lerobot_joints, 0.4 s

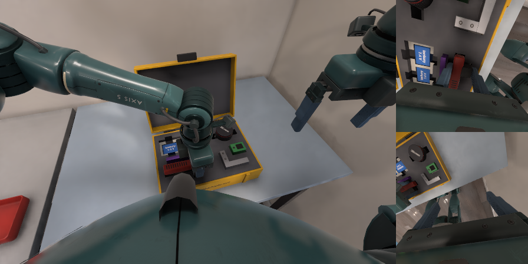R joints 115 72 -88 133 -67 104 -117, 301 -269 273, 0 -1 -100, 0 -100 1, 110. L joints 97 10 -108 110 -89 72 20, 331 -21 88, 0 0 -100, -98 -19 0, 43. Torso joints 432. Base. Head -5 50. Camera 106 -6 505, 63 -5 -77, -8 -100 0
{"right_j1.pos": 114.5, "right_j2.pos": 72.1, "right_j3.pos": -88.0, "right_j4.pos": 132.6, "right_j5.pos": -67.2, "right_j6.pos": 103.6, "right_j7.pos": -116.8, "right_grip.pos": 100, "left_j1.pos": 96.8, "left_j2.pos": 10.0, "left_j3.pos": -107.8, "left_j4.pos": 110.3, "left_j5.pos": -89.2, "left_j6.pos": 72.1, "left_j7.pos": 19.8, "left_grip.pos": 39, "t1.pos": 432.0, "forward.pos": 0.0, "left.pos": 0.0, "turn_left.pos": 0.0, "pan.pos": -4.6, "tilt.pos": 50.5}

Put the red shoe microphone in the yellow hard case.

{"right_j1.pos": 114.5, "right_j2.pos": 72.2, "right_j3.pos": -88.0, "right_j4.pos": 132.6, "right_j5.pos": -67.2, "right_j6.pos": 103.5, "right_j7.pos": -116.9, "right_grip.pos": 100, "left_j1.pos": 96.3, "left_j2.pos": 11.1, "left_j3.pos": -107.7, "left_j4.pos": 110.9, "left_j5.pos": -90.0, "left_j6.pos": 70.9, "left_j7.pos": 19.6, "left_grip.pos": 29, "t1.pos": 432.0, "forward.pos": 0.0, "left.pos": 0.0, "turn_left.pos": 0.0, "pan.pos": -4.6, "tilt.pos": 50.5}
